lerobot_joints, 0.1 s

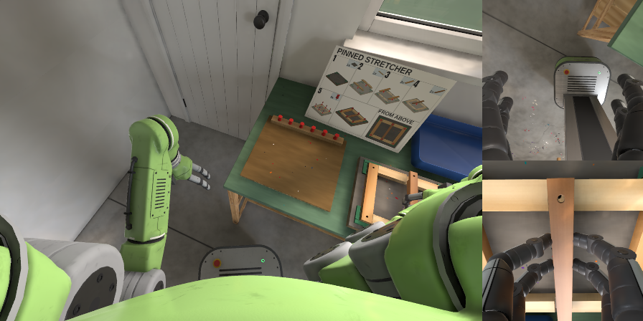R joints 68 -7 53 66 122 146 -11, 241 -587 69, 0 0 -100, 42 91 0, 19, tips 19 -17 146, 18 17 146, -18 18 146, -18 -17 145. L joints -7 -57 92 82 111 159 -153, 352 163 146, 0 0 -100, 0 -100 0, 126, tips 18 74 147, 18 -74 147, -18 -74 147, -18 74 147. Torso joints 675. Base. Camera 96 -5 743, 48 -2 -88, -5 -100 0
{"right_j1.pos": 67.7, "right_j2.pos": -7.4, "right_j3.pos": 52.8, "right_j4.pos": 66.3, "right_j5.pos": 121.9, "right_j6.pos": 145.7, "right_j7.pos": -10.8, "right_grip.pos": 15, "right_thumb_x.pos": 18.5, "right_thumb_y.pos": -17.1, "right_thumb_z.pos": 145.6, "right_index_x.pos": 18.4, "right_index_y.pos": 17.5, "right_index_z.pos": 145.7, "right_middle_x.pos": -18.4, "right_middle_y.pos": 17.5, "right_middle_z.pos": 145.6, "right_ring_x.pos": -18.4, "right_ring_y.pos": -17.1, "right_ring_z.pos": 145.3, "left_j1.pos": -7.0, "left_j2.pos": -57.3, "left_j3.pos": 92.3, "left_j4.pos": 81.7, "left_j5.pos": 110.5, "left_j6.pos": 158.9, "left_j7.pos": -152.5, "left_grip.pos": 100, "left_thumb_x.pos": 18.4, "left_thumb_y.pos": 74.0, "left_thumb_z.pos": 146.6, "left_index_x.pos": 18.4, "left_index_y.pos": -74.1, "left_index_z.pos": 146.5, "left_middle_x.pos": -18.4, "left_middle_y.pos": -74.1, "left_middle_z.pos": 146.5, "left_ring_x.pos": -18.4, "left_ring_y.pos": 74.1, "left_ring_z.pos": 146.5, "t1.pos": 674.7, "forward.pos": 0.0, "left.pos": 0.0, "turn_left.pos": 0.0}

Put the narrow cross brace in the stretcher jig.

{"right_j1.pos": 68.2, "right_j2.pos": -6.8, "right_j3.pos": 50.6, "right_j4.pos": 67.4, "right_j5.pos": 123.5, "right_j6.pos": 143.5, "right_j7.pos": -8.6, "right_grip.pos": 3, "right_thumb_x.pos": 18.5, "right_thumb_y.pos": 4.0, "right_thumb_z.pos": 135.6, "right_index_x.pos": 18.4, "right_index_y.pos": -14.4, "right_index_z.pos": 128.8, "right_middle_x.pos": -18.4, "right_middle_y.pos": -14.3, "right_middle_z.pos": 128.7, "right_ring_x.pos": -18.4, "right_ring_y.pos": 13.9, "right_ring_z.pos": 129.3, "left_j1.pos": -7.0, "left_j2.pos": -57.3, "left_j3.pos": 92.3, "left_j4.pos": 81.6, "left_j5.pos": 110.5, "left_j6.pos": 158.9, "left_j7.pos": -152.5, "left_grip.pos": 100, "left_thumb_x.pos": 18.4, "left_thumb_y.pos": 74.0, "left_thumb_z.pos": 146.6, "left_index_x.pos": 18.4, "left_index_y.pos": -74.1, "left_index_z.pos": 146.5, "left_middle_x.pos": -18.4, "left_middle_y.pos": -74.1, "left_middle_z.pos": 146.5, "left_ring_x.pos": -18.4, "left_ring_y.pos": 74.1, "left_ring_z.pos": 146.5, "t1.pos": 674.8, "forward.pos": 0.0, "left.pos": 0.1, "turn_left.pos": 0.0}
